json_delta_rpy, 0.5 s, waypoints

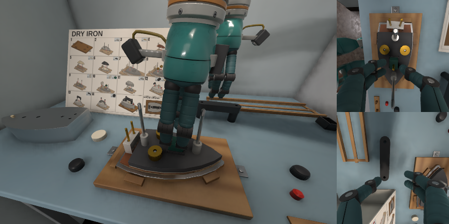R 476 -180 118, 0 1 -100, -97 25 0, 49, tips 0 -33 145, 12 32 147, -12 33 147. L 344 -49 94, -1 8 -100, 94 -35 -4, 27, tips 0 23 145, 12 -22 146, -12 -22 147. Base. Head -8 32. Camera 196 -12 225, 84 -12 -53, -14 -99 0

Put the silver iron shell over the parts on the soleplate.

{"right": {"position": {"x": 0.0, "y": 0.0, "z": -0.4}, "thumb": {"thumb_x": 0.0, "thumb_y": -0.3, "thumb_z": 0.0}, "index": {"index_x": 0.0, "index_y": 0.1, "index_z": 0.1}, "middle": {"middle_x": 0.0, "middle_y": -0.6, "middle_z": -0.1}}, "left": {"position": {"x": 0.0, "y": 0.0, "z": 10.9}, "rotation": {"roll": 0.1, "pitch": 0.1, "yaw": 0.0}, "grip": 0.26, "thumb": {"thumb_x": 0.0, "thumb_y": 5.0, "thumb_z": 0.0}, "index": {"index_x": 0.0, "index_y": -5.0, "index_z": 0.0}, "middle": {"middle_x": 0.0, "middle_y": -5.0, "middle_z": 0.0}}, "base": {"forward": 0.1, "left": 0.2, "turn_left": 0.0}, "head": {"pan": -0.1, "tilt": -0.1}}
